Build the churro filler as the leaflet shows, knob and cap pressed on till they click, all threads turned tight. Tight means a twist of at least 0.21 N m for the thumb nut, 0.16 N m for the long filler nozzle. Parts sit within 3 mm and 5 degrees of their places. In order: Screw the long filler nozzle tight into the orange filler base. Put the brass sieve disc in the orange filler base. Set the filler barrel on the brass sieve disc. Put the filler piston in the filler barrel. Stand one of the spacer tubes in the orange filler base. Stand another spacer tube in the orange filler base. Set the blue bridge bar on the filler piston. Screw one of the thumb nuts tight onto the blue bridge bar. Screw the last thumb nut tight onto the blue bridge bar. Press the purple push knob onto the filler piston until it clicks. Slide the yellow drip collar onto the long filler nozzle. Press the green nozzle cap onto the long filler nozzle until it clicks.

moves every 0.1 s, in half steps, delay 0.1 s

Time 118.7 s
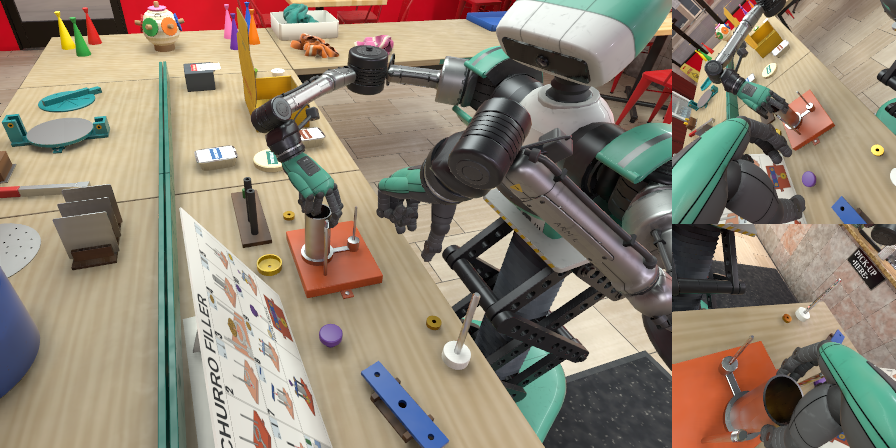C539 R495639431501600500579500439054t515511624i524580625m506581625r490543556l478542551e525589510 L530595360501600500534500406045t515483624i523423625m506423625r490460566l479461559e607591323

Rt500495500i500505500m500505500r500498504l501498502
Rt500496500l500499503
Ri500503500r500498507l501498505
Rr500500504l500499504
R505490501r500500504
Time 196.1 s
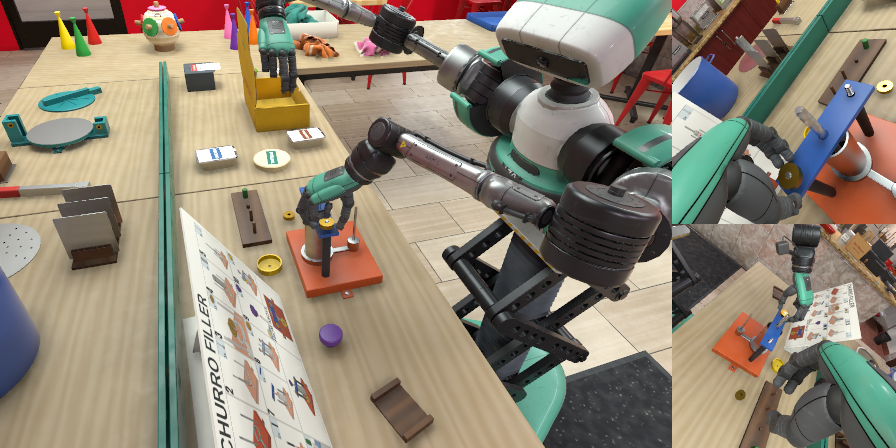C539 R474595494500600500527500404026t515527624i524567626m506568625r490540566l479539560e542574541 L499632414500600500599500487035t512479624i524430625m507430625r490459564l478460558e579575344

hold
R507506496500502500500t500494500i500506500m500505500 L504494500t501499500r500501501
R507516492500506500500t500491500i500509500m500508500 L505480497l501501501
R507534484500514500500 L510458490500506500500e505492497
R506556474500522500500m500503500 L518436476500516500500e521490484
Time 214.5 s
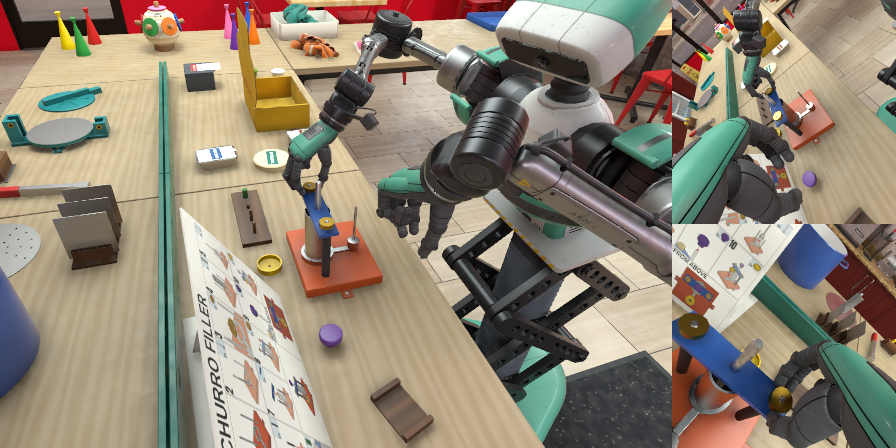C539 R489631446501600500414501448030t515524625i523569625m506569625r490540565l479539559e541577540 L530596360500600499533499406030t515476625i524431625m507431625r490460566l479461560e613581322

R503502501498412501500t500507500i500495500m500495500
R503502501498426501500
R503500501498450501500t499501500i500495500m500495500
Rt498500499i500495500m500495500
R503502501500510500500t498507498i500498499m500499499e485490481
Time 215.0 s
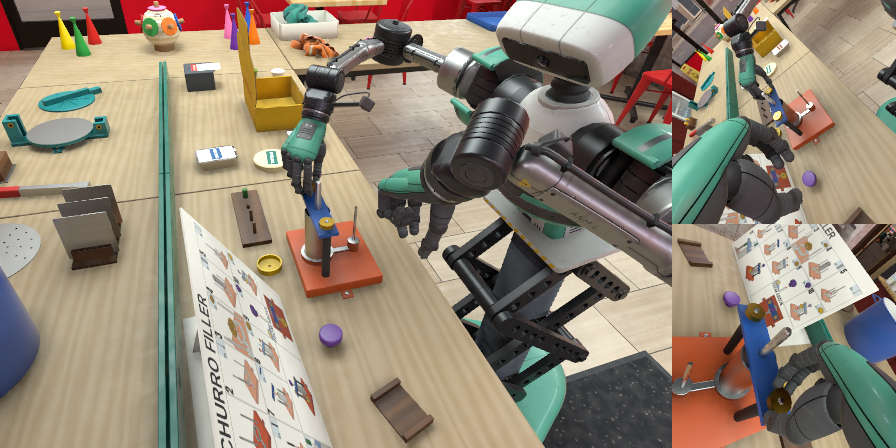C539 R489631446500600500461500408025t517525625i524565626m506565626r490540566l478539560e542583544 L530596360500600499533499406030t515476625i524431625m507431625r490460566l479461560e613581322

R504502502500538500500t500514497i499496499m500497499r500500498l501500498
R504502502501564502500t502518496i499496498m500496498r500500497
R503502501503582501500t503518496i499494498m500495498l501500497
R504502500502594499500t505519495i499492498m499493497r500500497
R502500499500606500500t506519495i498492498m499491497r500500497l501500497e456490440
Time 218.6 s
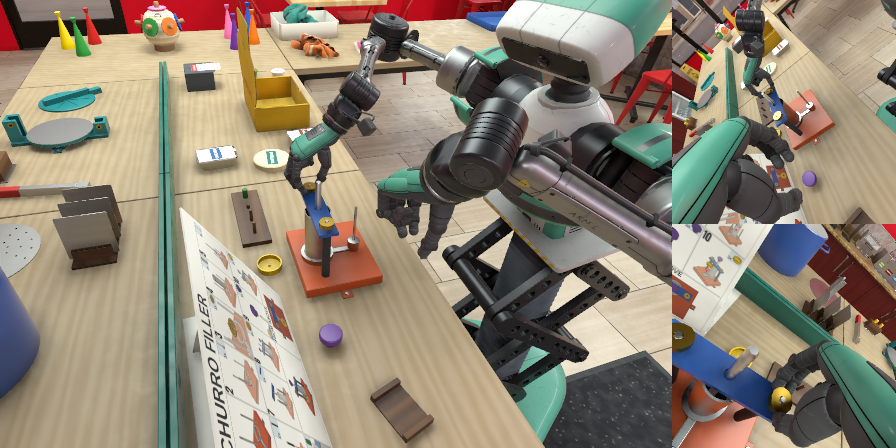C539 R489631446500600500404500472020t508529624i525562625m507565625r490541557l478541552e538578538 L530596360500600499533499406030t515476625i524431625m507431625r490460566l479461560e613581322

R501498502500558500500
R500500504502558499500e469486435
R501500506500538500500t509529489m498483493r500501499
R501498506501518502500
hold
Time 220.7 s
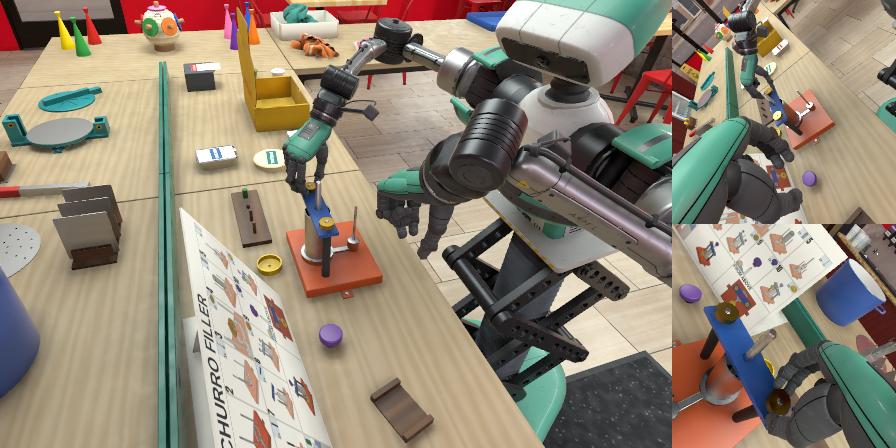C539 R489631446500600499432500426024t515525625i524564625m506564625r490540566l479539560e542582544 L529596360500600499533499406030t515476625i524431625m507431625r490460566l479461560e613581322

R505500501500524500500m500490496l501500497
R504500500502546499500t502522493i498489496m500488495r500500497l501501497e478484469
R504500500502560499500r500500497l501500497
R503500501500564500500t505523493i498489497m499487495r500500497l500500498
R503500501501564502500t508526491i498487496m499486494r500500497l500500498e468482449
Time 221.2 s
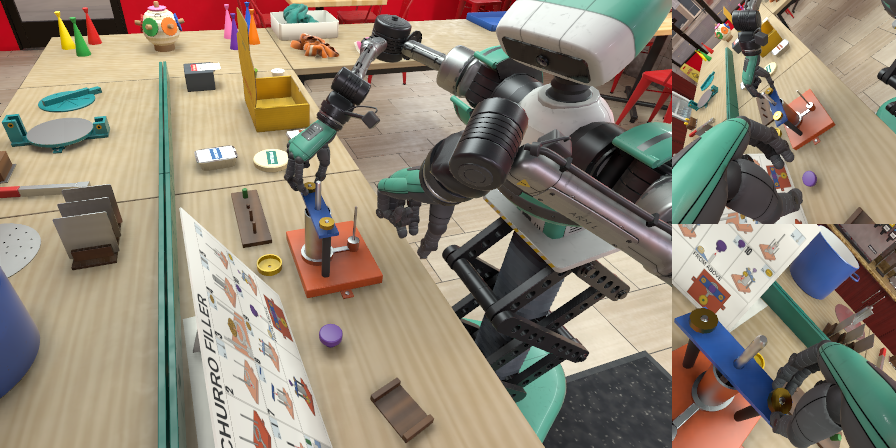C539 R489632446500600500412500452020t510528624i524563625m506564625r490540561l479540555e541580542 L529596360500600499533499406030t515476625i524431625m507431625r490460566l479461560e613580322

R503498501501560502500t511529489i497486495m500485493l500500498
R503498501500554500500t513530488i497486495m500485493r500501497l500501498
R504498500500546500500t515530489l500501498
R505498501502538499500t517530489m498484493
R505498501502532499500t520530488r499501499l500501499e479490455
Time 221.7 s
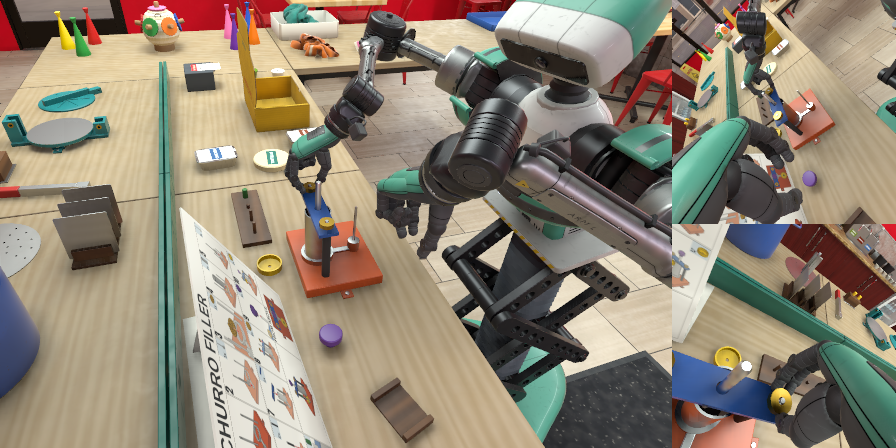C539 R489631446500600499400500497018t505529623i525560624m507564625r491541557l479541552e536576534 L529596360500600499533499406030t515476625i524431625m507431625r490460566l479461560e613581322

R505498501500526500500
R503498498500518500500t521529488i496485494r499502499
R503498498500510500500
Rt522529488i495483493m500487494
hold
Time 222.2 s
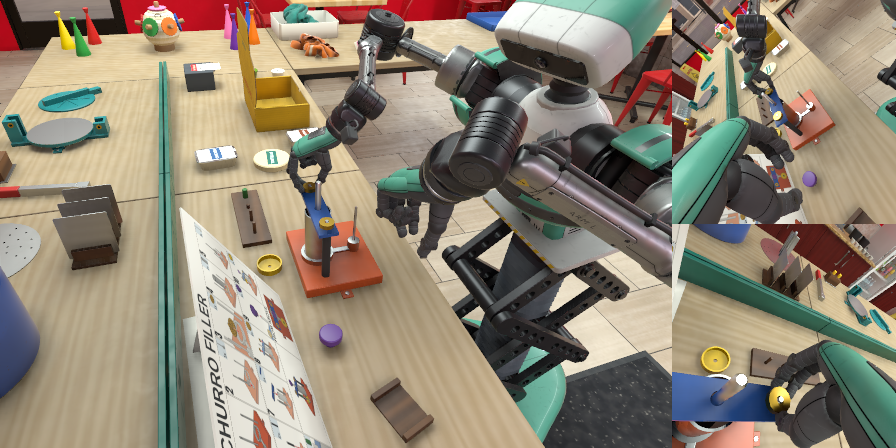C539 R489632446499600500401499513016t506531623i526562625m505561624r490543556l478542551e534574529 L529596360500600499533499406030t515476625i524431625m507431625r490460566l479461560e613581322

Rt524529488i495482493
hold
hold
Rt513516496i497490497m500494497
R504498495501498497500t499500500i500499500m500501500
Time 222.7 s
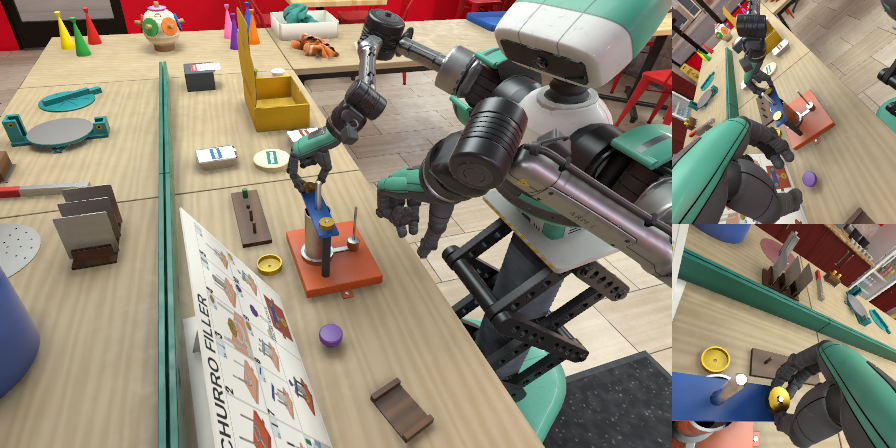C539 R489631446499600500401499512016t507530623i525562625m505561624r490543556l478542551e534574529 L529596360500600499533499406030t515476625i524431625m507431625r490460566l479461560e613581322

R504498495501484497500t499499500i500501500
R505500497500464500500t500499500i500502500m500501500
R505500497500440500500t502499500i500502500m500501500e511518531
R506502499499420498500t501498500i500503500m500502500
R504502500499412498500t505495501i499504500m501505500r500499504l500499501
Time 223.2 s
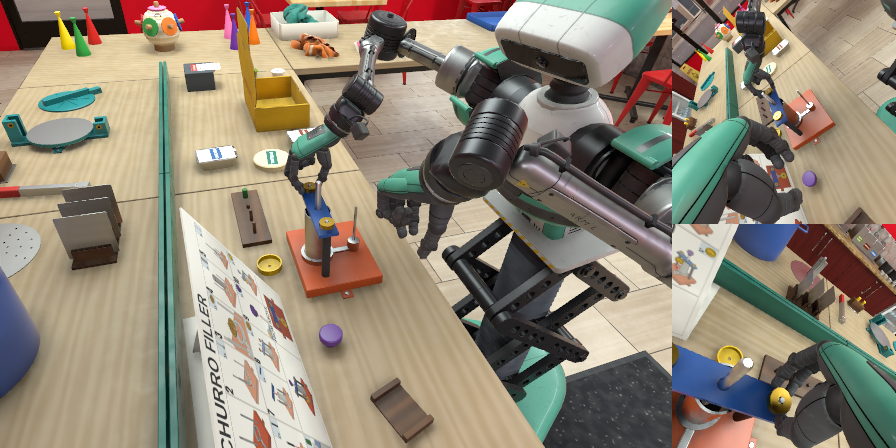C539 R489631446500600501402500482023t505527623i526565625m505565625r490543556l478542551e537576534 L529596360500600499533499406030t515476625i524431625m507431625r490460566l479461560e613581322

R504502502497412499500t510500501i498496500m502501500r500497510l501498509e512526530
R501502502498428501500m501500500l501498508
R502502503498448501500t505501500m501500500
R504502502498470501500t501506499i499497499m500498499
Rt501518495i498492497m500492497r500501498l500500499
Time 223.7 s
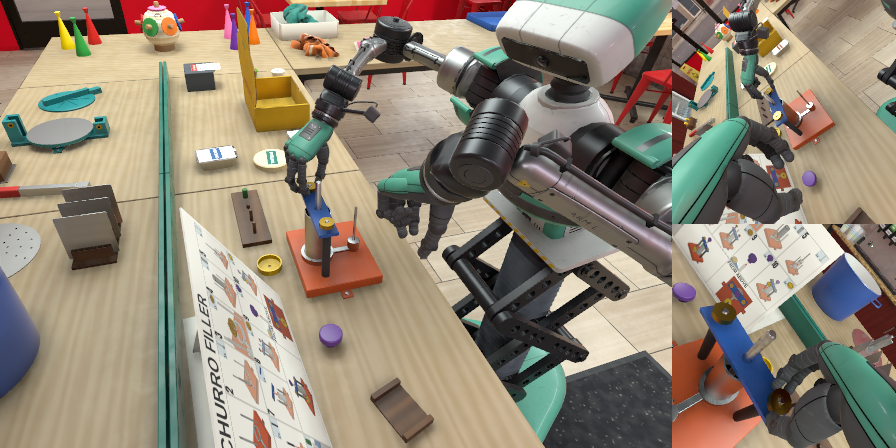C539 R489631446500600500431500428025t515525624i524563626m506567625r490540566l479539559e542581544 L530596360500600499533499406030t515476625i524431625m507431625r490460566l479461560e613581322

Rt502528490i498487495m499487495r500500497l500500497
R503500501500504500500t501527491i498487495l501500497
R503500501500524500500t501527491i498486495r500500497
R503500501500546500500t502529489i498485495m500488495r500500497l501501498
R501500502500562500500t503530489m500487495l500500498e476478458
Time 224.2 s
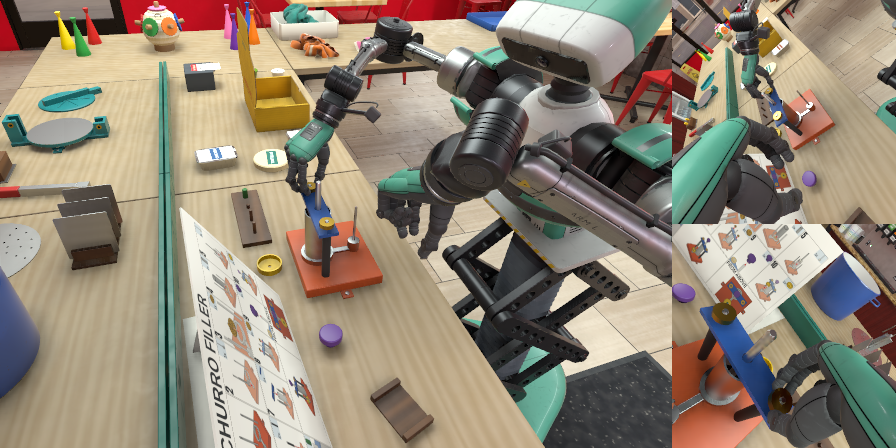C539 R490631446500600500425500434020t513528624i524562625m506565624r490540562l479539556e542582544 L530596360500600499533499406030t515476625i524431625m507431625r490460566l479461560e613581322

R501500502500566500500t505530488m499486494r500501497l500500498
R502500503500564500500i497488495l500500498
R500498504500560500500t510530488i496488495r500501497l500501498
R500498504502554499500t513528489m500485493l500501498
R499498505503546501500
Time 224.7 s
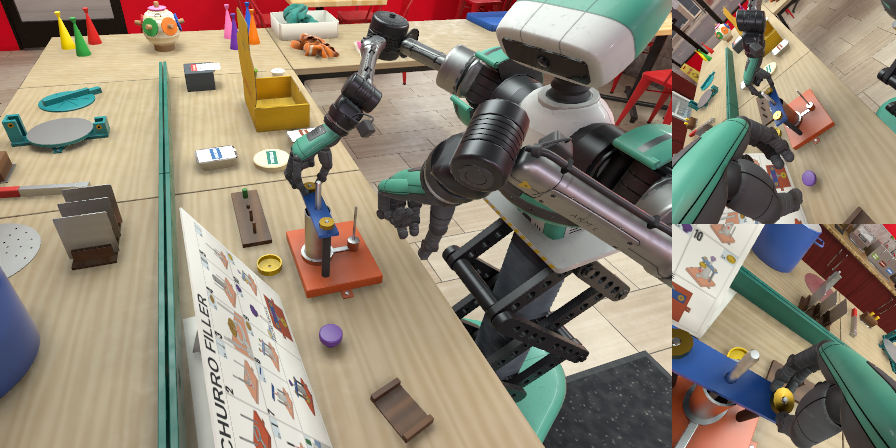C539 R490632445500600499402500481017t504531622i525559624m506566625r490541558l478540553e538577537 L530596359500600500534499406030t515476625i524431625m507431625r490460566l479461560e613581322

R500498507503540501500t518528490m499483493r500501499l500501499
R501498506500534500500t520529489i496488495l500501499e480490456
R504498502500526500500i496486495m499486494r500501499
R504498502502518499500
R504498500502510499500t519529488i496483493m500489495r500501499
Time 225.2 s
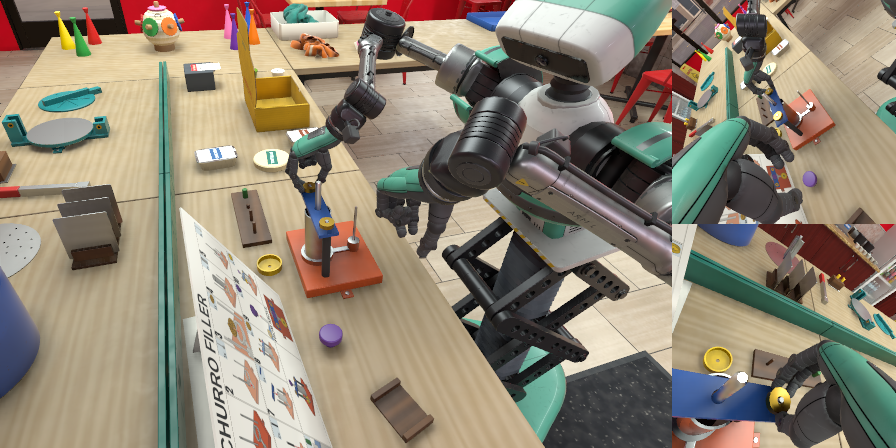C539 R489631446499600500401500510017t506530623i524562625m506562624r490542556l478542551e535574530 L529596360500600499533499406030t515476625i524431625m507431625r490460566l479461560e613580322

Rt516522493i497487496m499492497
Rt506508499i499495499m500497499
Rt500499500i500501500m500501500r500499500
R503500498t500499500i500501500
Rt501498500i500502500m500501500
Rt502498500i500502500m500502500
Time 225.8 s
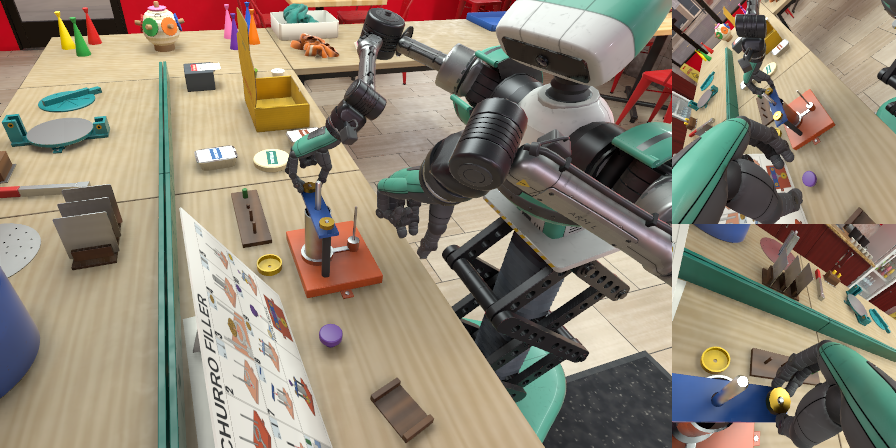C539 R489631446500600500401500513021t504528623i525564626m506564624r490542556l478542551e534574528 L529596360500600499533499406030t515476625i524431625m507431625r490460566l479461560e613580322

R504500500t504496501i499505500m500505500r500500502l500499501
Rt508496501m501506500r500500504
Rt509497502m501505501r499501505l501498505
R503500501t506499501m500501501r500499506l501499504
R504488502m500499501r500500504l501498504
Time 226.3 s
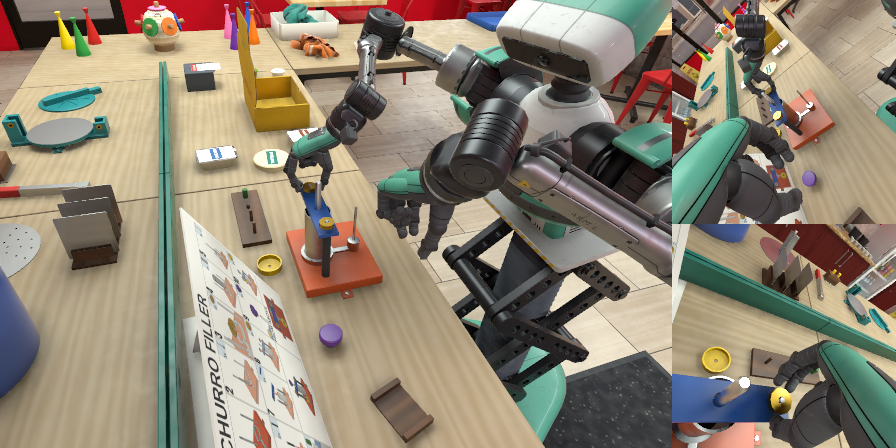C539 R489631446500600500401500513032t511523624i524569626m506571625r490542560l478540553e534574528 L530596360500600499533499406030t515476625i524431625m507431625r490460566l479461560e613580322

R504472500t501501500m500498500l501499503
R504444495500498500500t501501500r500500502
R506422487500492500500l500500502e499476478
R511410466500482500500e497468467
R515420443500470500500t500498500i500502500m500503500r500499501e491472452
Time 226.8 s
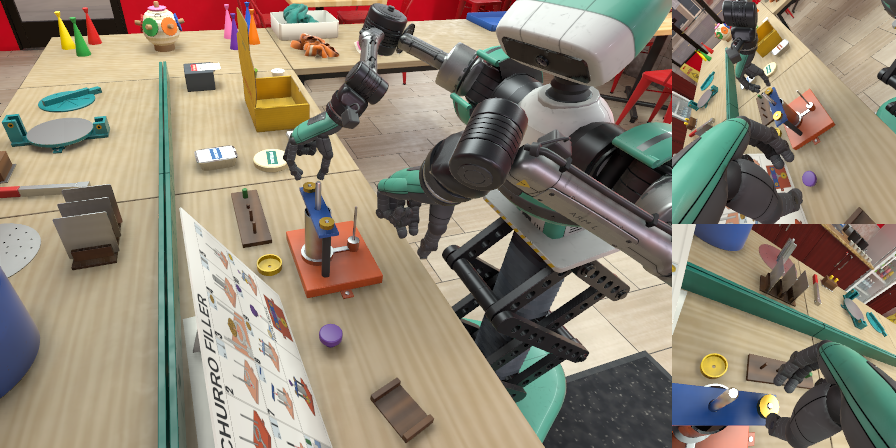C539 R489621444500600500401500511030t515524624i524569626m506569625r490541565l479538558e535570528 L529596360500600499533499406030t515476625i524431625m507431625r490460566l479461560e613580322

R521458416500456500500t500492500i500508500m500508500l500501501e480490442
R524504401500446500500t500487500i500513500m500513500e473508437
R523538396500444500500m500511500e469522435
R523556399497444499500e469530435
R525566403497446499500
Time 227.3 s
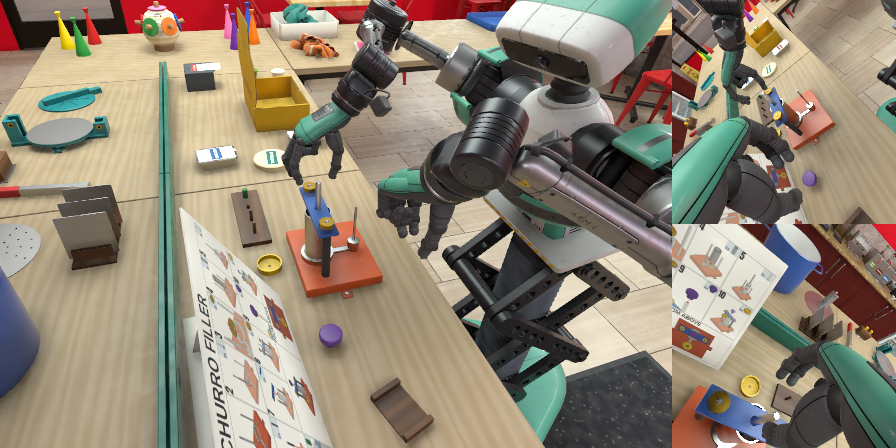C539 R494613423500600501404500473053t514513625i524581626m506581625r490540566l478539560e532566517 L529596360500600499533499406030t515476625i524431625m507431625r490460566l479461560e613581322

R523566404498446501500
R526570404498446501500
R523570404497446499500
R522572406497448499500e483554422
R523576411498450501500
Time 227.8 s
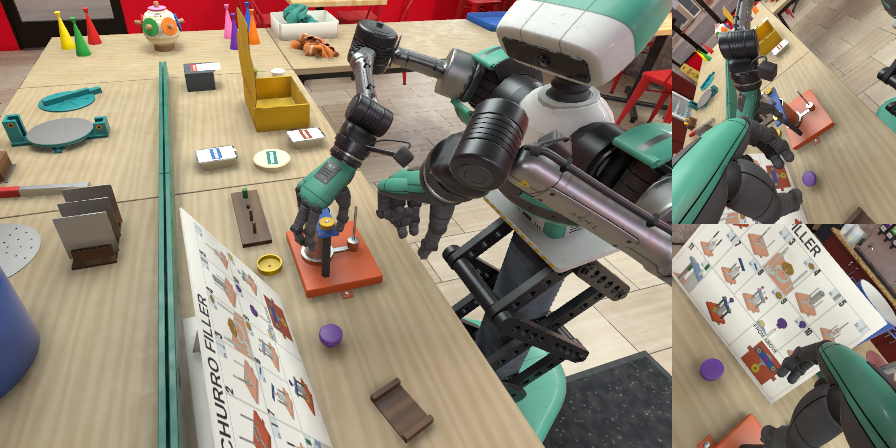C539 R499629398500600501427501431057t514511624i524583626m506583625r490540566l478539560e527575502 L530596360500600499533499406030t515476625i524431625m507431625r490460566l479461560e613580322

R522584418498454501500
R521588428498460501500
R516592447498472501500
R512588465498482501500e505562449
R509570483498490501500e505548465
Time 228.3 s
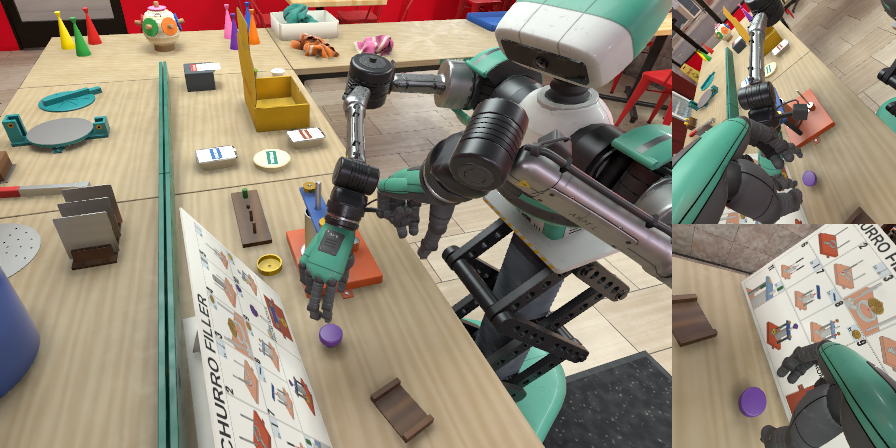C539 R503649378500600501458501409057t514511624i524583626m506584625r490540566l478539560e525588485 L529596360500600499533499406030t515476625i524431625m507431625r490460566l479461560e613581322

R507546496e505536476
R504524502
hold
hold
hold
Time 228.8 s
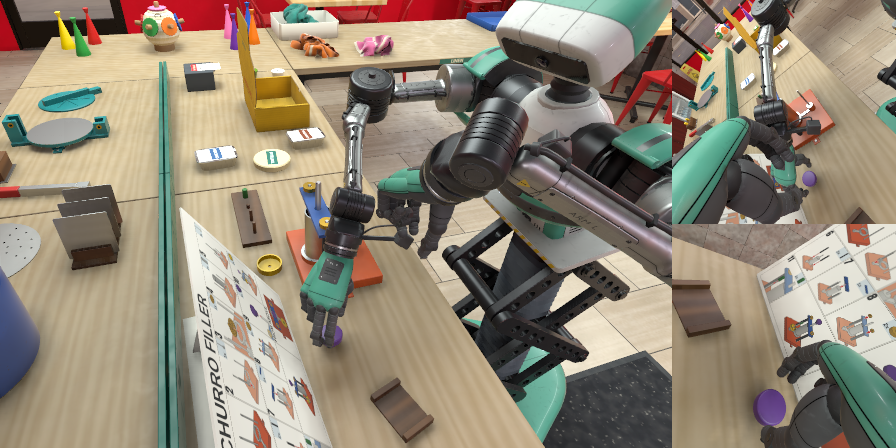C539 R503660375500600500462500408057t514511624i524583626m506584625r490540566l478539560e526593482 L530596360500600499533499406030t515476625i524431625m507431625r490460566l479461560e613581322

R501514506
R501526509
R501536509
R503534505t501504500i500498500m500497500
R504522502t501507500i500495500m500495500
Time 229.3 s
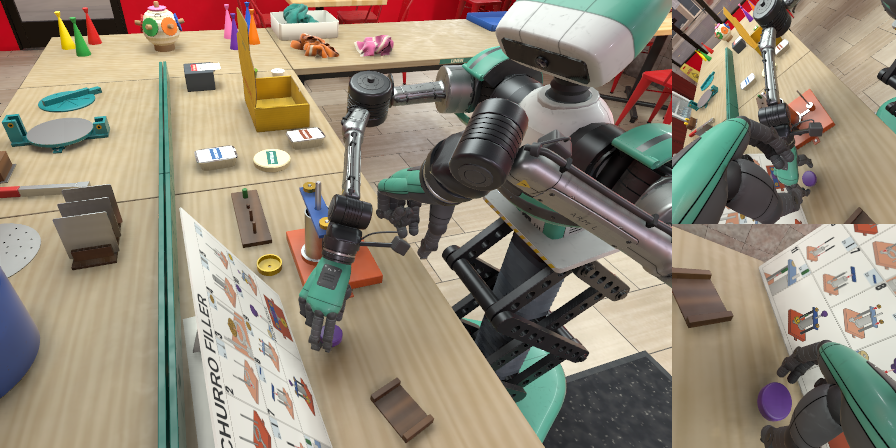C539 R502665376500600500462500408057t515511624i524583626m506583625r490540566l478539560e525596482 L529596360500600499533499406030t515476625i524431625m507431625r490460566l479461560e613581322

R505508501t500506500m500495500
R505500501500500500500t500505500i500495500m500495500
Rt500504500i500494500m500495500
Rt500504500i500494500m500495500
Rt500504500i500494500m500495500
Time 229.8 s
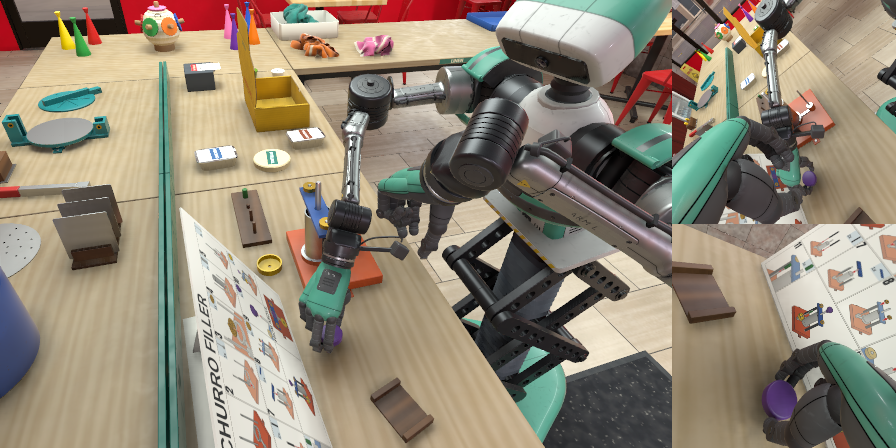C539 R502667376500600500462500408041t515519625i524574626m506575625r490540566l478539560e526597482 L530596360500600499533499406030t515476625i524431625m507431625r490460566l479461560e613581322

Rt500499500i500499500m500495500
Rt500505499i499496499m500498499
Rt501517496i499492498m500494498r500500498l500500498
Rt502528493i498487497m500490497r500500497l501500497
Rt503529491i498486496m499488496r500500497
Rt503529491i498484496m499486495r500500497l501501497
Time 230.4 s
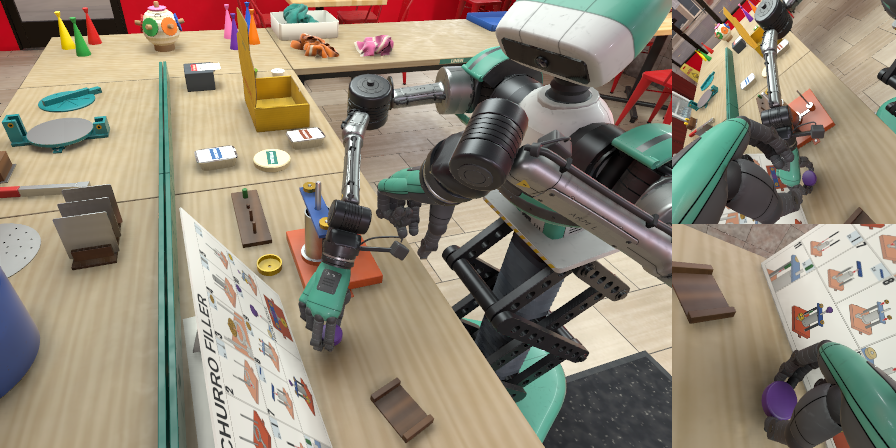C539 R502667376500600500462500408036t515521624i524572625m506573625r490540564l479539558e526597482 L529596360500600499533499406030t515476625i524431625m507431625r490460566l479461560e613581322

R505498504r500500497
R505488504t503528492r500500497l500500498
R504470502r500500497l500500498
R503440505e501482497
R504414511r500501497l500501498e499468503
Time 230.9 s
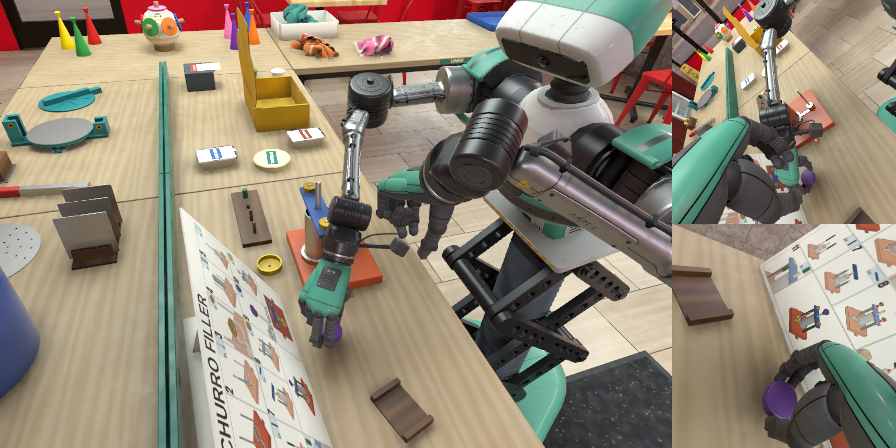C539 R502664376500600500462500408035t515522624i524572625m506572625r490540560l479540554e525596483 L529596360500600499533499406030t515476625i524431625m507431625r490460566l479461560e613581322

R501394522e499462514
R499390535e499464522
R497392550r499501499l500501499e498470533
R494398561e500474544
R492406574e502478556
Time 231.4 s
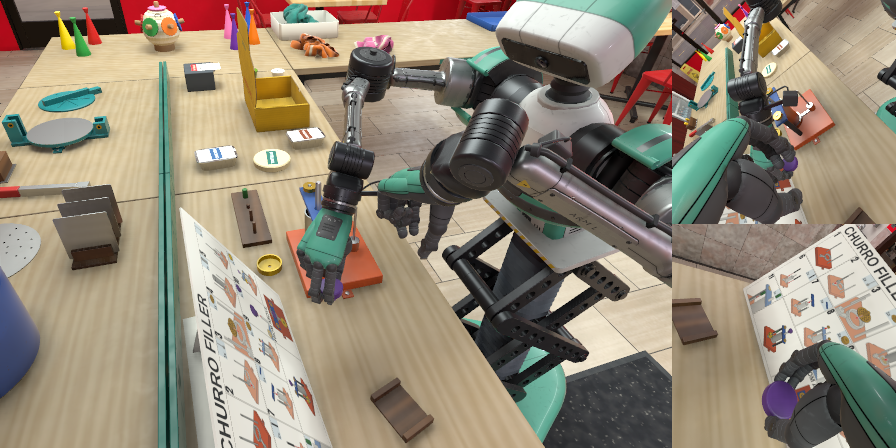C539 R501639383500600500462500408035t515522624i524572625m506572625r490541557l478541552e525584491 L530596360500600500533500406030t515476625i524431625m507431625r490460566l479461560e613581322

R490416587r500502499l500500499e504482560
R489428597e508492569
R487438602e511496572
R486444607
R484448608
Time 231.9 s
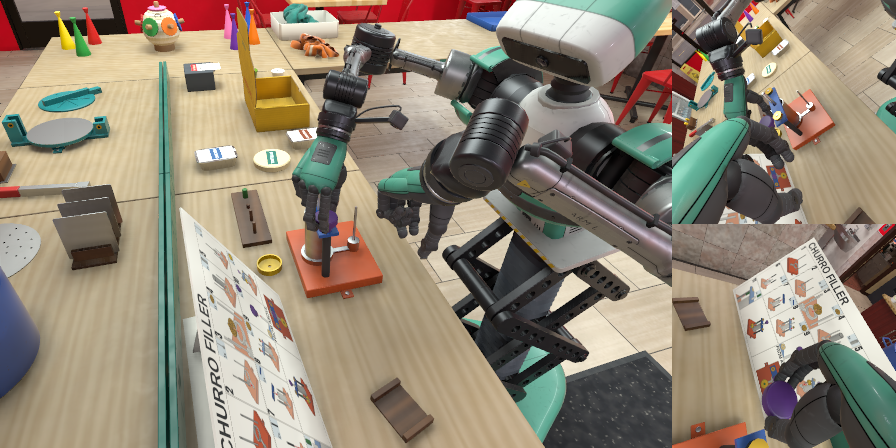C539 R498618405499600499462499408035t515522624i524572625m506572625r490543556l478542551e528577512 L530596360500600500533500406030t515476625i524431625m507431625r490460566l479461560e613581322

R485454603
R489466594
R492486567e510506525
R497504539
R499510514
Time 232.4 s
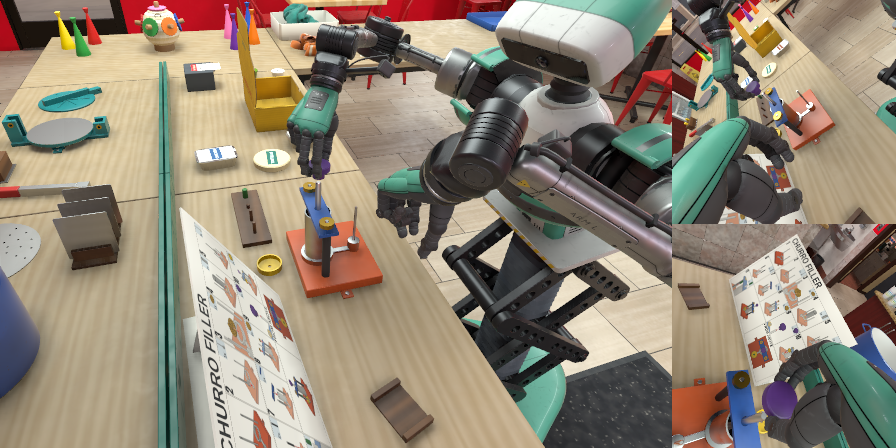C539 R495607429500600499462499408035t515522624i524572625m506572625r490543556l478542551e534578531 L530596360500600499533499406030t515476625i524431625m507431625r490460566l479461560e613581322

hold
hold
hold
R505506501
R505512501499500498500
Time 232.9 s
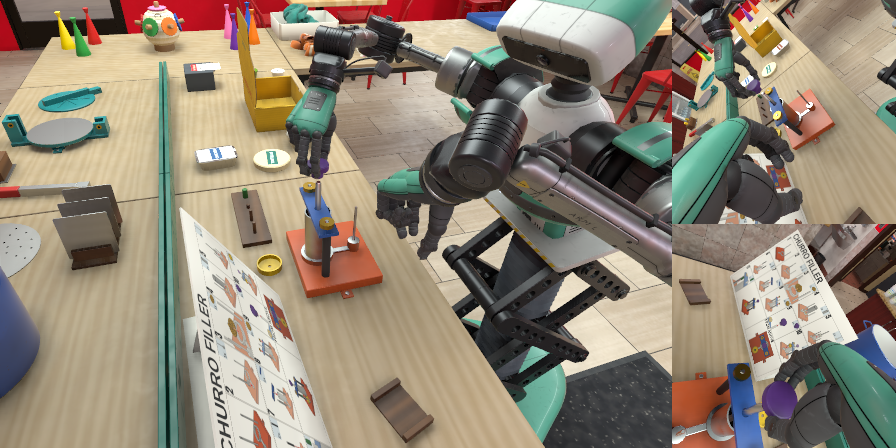C539 R494609430500600500462500408035t515522624i524572625m506572625r490543556l478542551e535578532 L529596360500600499533499406030t515476625i524431625m507431625r490460566l479461560e613580322

R505516501
R505516501499500498500
R505514501
R504512502
R503512501
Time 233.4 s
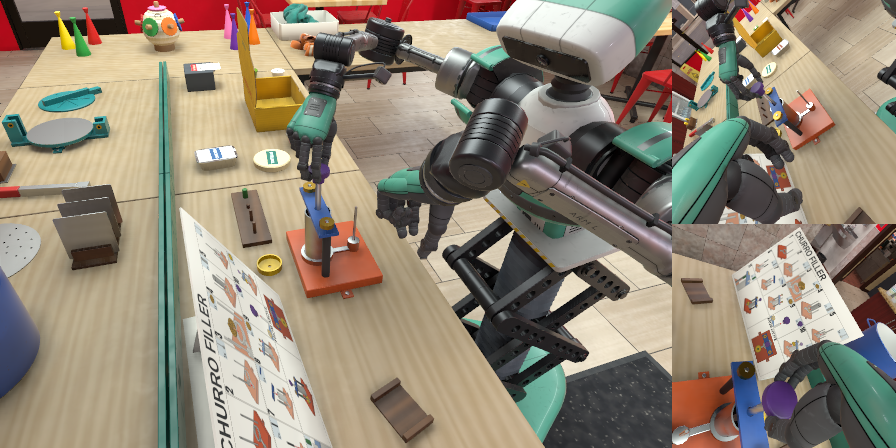C539 R495612430501600499462500408035t515522624i524572625m506572625r490543556l478542551e535579533 L529596360500600499533499406030t515476625i524431625m507431625r490460566l479461560e613580322

R504514500
R504514500
R503512501
hold
R504504502
